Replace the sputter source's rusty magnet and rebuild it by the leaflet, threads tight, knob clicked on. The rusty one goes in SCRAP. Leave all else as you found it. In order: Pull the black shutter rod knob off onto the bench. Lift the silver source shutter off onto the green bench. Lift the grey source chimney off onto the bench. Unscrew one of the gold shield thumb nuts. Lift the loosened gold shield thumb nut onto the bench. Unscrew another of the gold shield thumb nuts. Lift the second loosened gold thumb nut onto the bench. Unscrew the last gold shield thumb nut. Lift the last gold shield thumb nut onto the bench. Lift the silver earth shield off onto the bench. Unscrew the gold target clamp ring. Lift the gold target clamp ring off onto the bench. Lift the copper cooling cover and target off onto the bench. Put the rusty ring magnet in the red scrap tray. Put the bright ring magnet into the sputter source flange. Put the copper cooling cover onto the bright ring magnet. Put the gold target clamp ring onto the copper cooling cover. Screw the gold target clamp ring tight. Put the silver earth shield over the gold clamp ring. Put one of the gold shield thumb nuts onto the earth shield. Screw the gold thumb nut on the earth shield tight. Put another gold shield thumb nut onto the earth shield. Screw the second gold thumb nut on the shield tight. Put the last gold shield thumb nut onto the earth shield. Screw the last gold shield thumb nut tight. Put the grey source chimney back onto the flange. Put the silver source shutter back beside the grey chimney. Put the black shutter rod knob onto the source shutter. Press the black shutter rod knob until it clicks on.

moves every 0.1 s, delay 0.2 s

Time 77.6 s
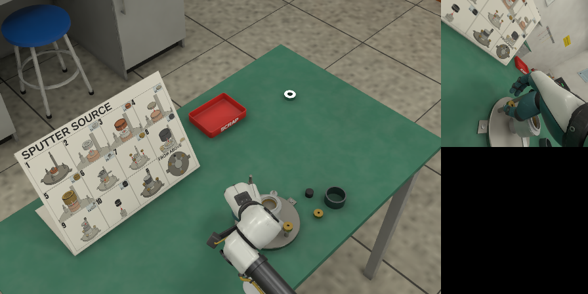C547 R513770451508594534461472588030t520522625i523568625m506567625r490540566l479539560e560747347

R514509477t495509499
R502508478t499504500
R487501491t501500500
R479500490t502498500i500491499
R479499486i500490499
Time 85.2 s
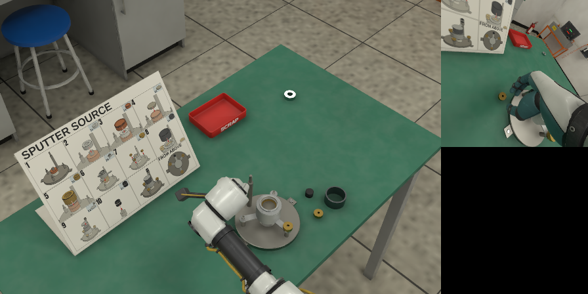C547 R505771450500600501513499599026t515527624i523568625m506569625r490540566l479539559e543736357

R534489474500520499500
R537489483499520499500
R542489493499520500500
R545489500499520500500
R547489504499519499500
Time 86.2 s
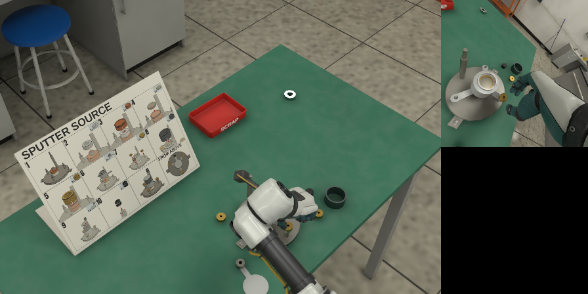C547 R543763438500600500571500570027t515526624i523568625m506568625r490540566l479539559e564744355

R499511498
hold
R500499499
hold
hold
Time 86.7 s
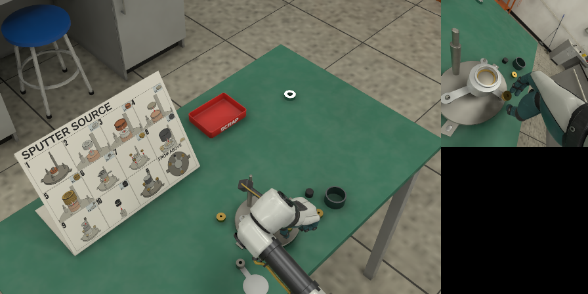C547 R545772438500600500573500569027t515526624i523568625m506568625r490540566l479539559e566745353

hold
R495498491
R491498486500501499500
R489498496
R488498511500500500500
R483499515i500493499
R482499513i501491498
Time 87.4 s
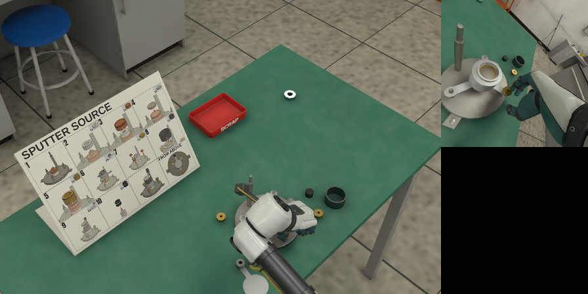C547 R543772436501600500573499568030t515526624i523574626m506568625r490540566l479539559e563746351

R495499518i500491499
R512498523m500492499
R518497509i500501500m500494499
R515498488i500503500m500499500
R517499480t499500500
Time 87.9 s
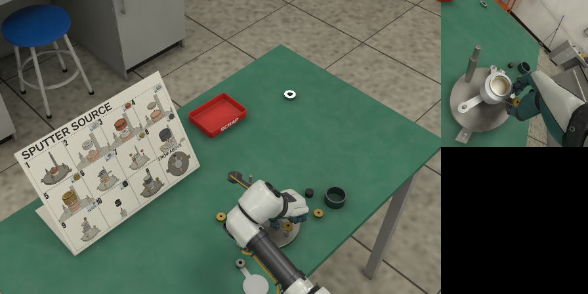C547 R541772445501600500573500568026t515525624i524565625m506569625r490540566l479539559e559741358

R519498482t495502500m500501500
R504498479
R484498477t497506499
R478498492t500501499
R483498511t501500500
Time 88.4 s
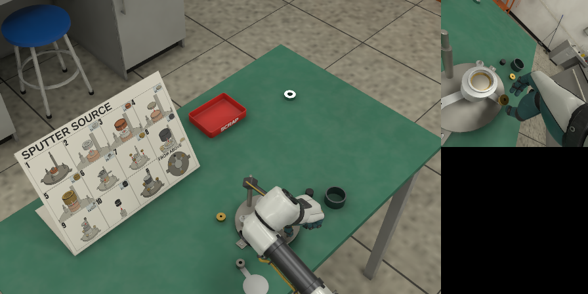C547 R547772438500600500573500568028t515524625i524568625m506568625r490540566l479539559e568745353

R482498516
R481499513i500493499
R496499517i500493499
R512499523m501492498
R518497509i500500501m500494498
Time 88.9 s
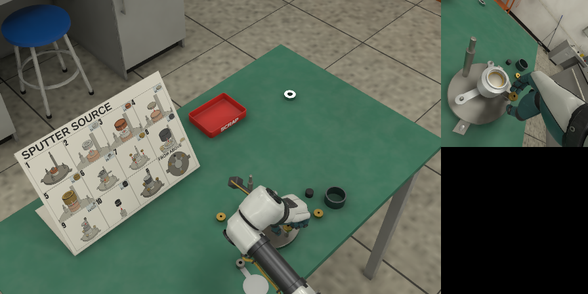C547 R539772440501600500573499568032t515525624i524570625m506575627r490540566l479539559e558743355

R516497489i500502501m500499500
R517498480
R520498482m500501501
R504498479t494505499
R484498477t497506499
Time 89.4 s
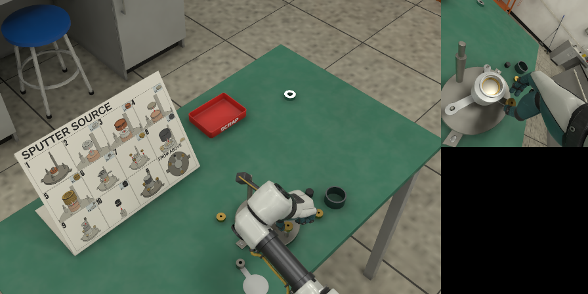C547 R545772442500600500573500568032t519521625i524568626m506568625r490540566l479539559e565743356

R478499492t500501500
R483498511
R482498516i500495499
R482499513i500492498
R496499518i500492498
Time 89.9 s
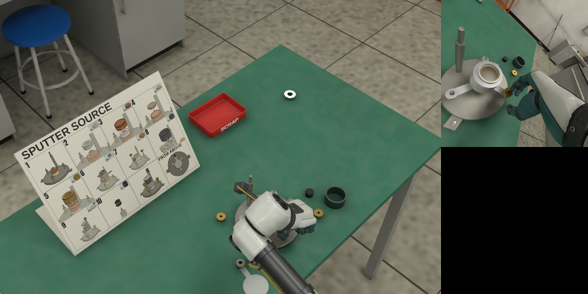C547 R542772437501600500573499568030t514526624i523574627m506568626r490540566l479539559e562745353

R512499523m500492498
R518498509i500501500m500494498
R515498489i500502501m500499500
R517498481
R520498482m500501500
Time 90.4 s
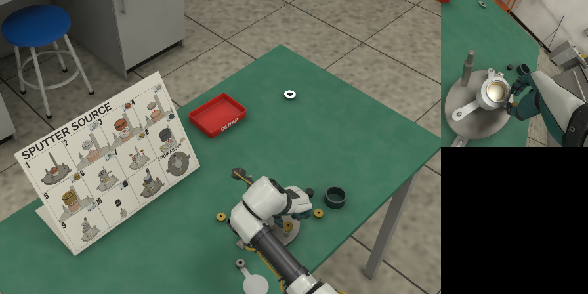C547 R542772446500600500573500568027t516525625i524566625m506567625r490540566l479539559e561741359

R504498479t494505499
R484498477t497506499
R478498492t500502500
R483498511t501500500
R482498516
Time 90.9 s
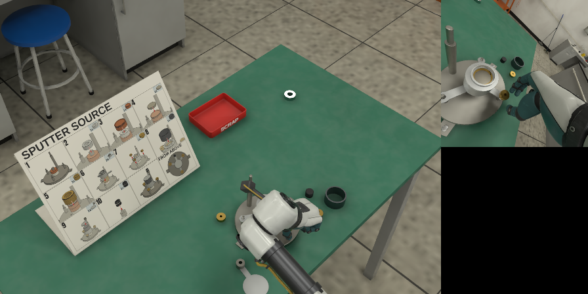C547 R545772436500600500573500568027t514525624i524568626m506568625r490540566l479539559e566746351

R482499512i501493498
R496499518i500492498
R512499523i500496499m501492498
R518498509i500500501m500494499
R515498489i500502501m500499500
